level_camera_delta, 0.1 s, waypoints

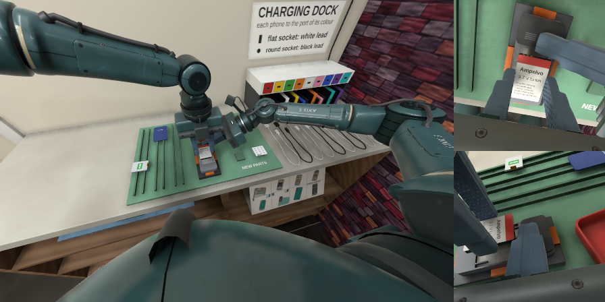R -66 344 350, -87 45 -20, -23 0 97, 0. L -68 325 308, 1 100 0, 96 -1 27, 33. Base. Head -15 47. Camera 394, 0 73 68, 100 0 0

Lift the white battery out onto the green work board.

R499509500499499494501 L467502500500500500467 B500500500 E503499
